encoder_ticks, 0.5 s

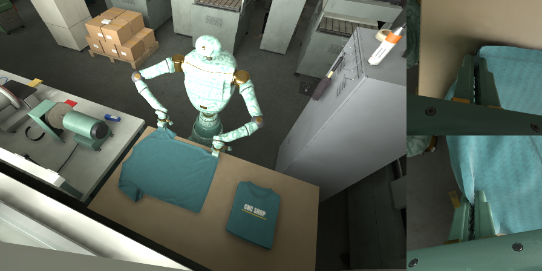R joints 89 48 -124 112 86 -67 1, 379 -246 30, 1 0 -100, 100 -1 1, 4. L joints 67 44 -88 93 93 -88 -11, 459 236 28, 0 0 -100, 100 1 0, 4. Torso joints 366. Base. Camera 1163 388 1283, -55 -21 -81, -38 93 2
3064,2599,639,3326,3030,1289,2054,4,2811,2545,1042,3111,3109,1051,1922,4,366,0,0,2048

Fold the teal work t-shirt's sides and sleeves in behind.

3072,2607,636,3347,3036,1277,2066,3,2815,2557,1040,3139,3114,1042,1940,2,366,0,0,2048
